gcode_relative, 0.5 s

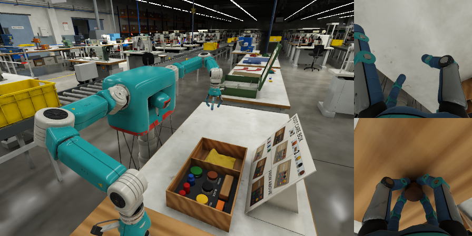R 395 -615 75, 0 0 -100, 0 100 0, 20, tips 0 -16 122, 18 0 122, 0 17 122, -15 0 122. L 351 308 154, 0 0 -100, 99 17 1, 47, tips 0 30 123, 96 0 109, 0 -30 123, -96 0 108. Base. Camera 631 -842 616, -39 81 -43, 90 43 -1

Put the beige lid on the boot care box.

T1 G91 G1 X0.1 Y-0.3 Z45.1 A0.0 B0.0 C0.0 S4.8
T1 M100 (index) 0.1 1.0 -0.9
T1 M100 (ring) 0.2 1.0 0.9
T2 G91 G1 X0.0 Y0.0 Z0.0 A0.0 B0.0 C0.0 S47.1
